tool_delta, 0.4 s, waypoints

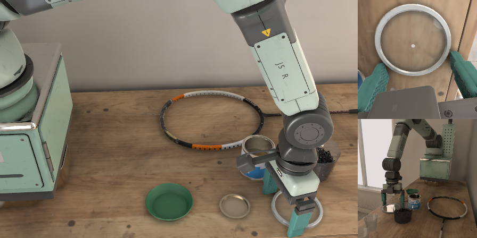R 199 628 495, 0 100 0, 28 0 -96, 94. Camera 642, 0 64 77, 100 0 0

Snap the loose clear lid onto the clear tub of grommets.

R500500496500500499495
